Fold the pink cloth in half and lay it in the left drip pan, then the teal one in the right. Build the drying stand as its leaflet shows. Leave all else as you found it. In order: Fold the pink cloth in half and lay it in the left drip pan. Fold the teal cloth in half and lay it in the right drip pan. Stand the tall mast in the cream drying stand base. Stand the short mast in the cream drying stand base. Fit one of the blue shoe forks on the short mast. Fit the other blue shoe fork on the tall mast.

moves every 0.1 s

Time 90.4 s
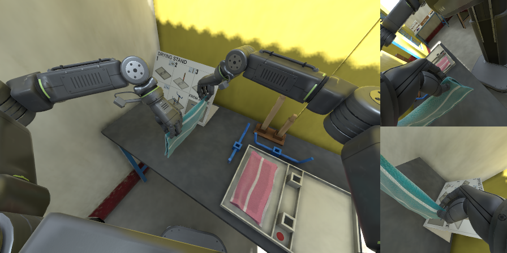C550 R514590368501600500419501559004t514534603i517550605m503550605r489545602l477547592e582547298 L481590324501600500419501559004t513466603i517450605m503451605r490456602l476455592e399548308

B497486450
B496482440
B496480432
B496479429
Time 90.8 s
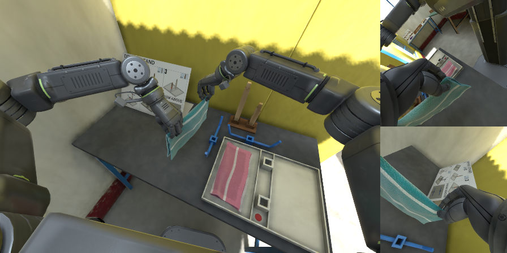C550 R513590368500600500419500559004t514534603i517550605m503550605r489545602l477546592e581547298 L481590324500600500419500559004t514466603i517450605m503451605r490456602l476455592e397548308

B495479428
B495480431
B496482436
B497484445
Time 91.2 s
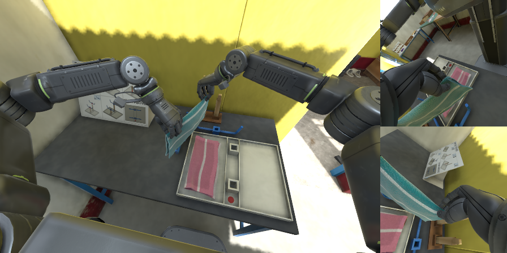C550 R513590368500600500419500559004t514534603i517549605m503550605r489545602l477546592e580547298 L481590324500600500419500559004t514466603i517450605m503451605r490456602l476455592e396548308

L499500499 B498487457
Rm501497499 B498492471
B499496486
Rt500507498
